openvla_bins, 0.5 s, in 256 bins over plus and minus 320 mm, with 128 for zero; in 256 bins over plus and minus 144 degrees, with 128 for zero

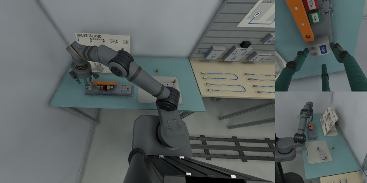R -389 -59 687, -35 45 82, 43 86 -29, 69. Base. Camera 645, 0 -49 -87

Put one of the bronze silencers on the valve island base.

129 122 119 128 128 128 148 128 128 128
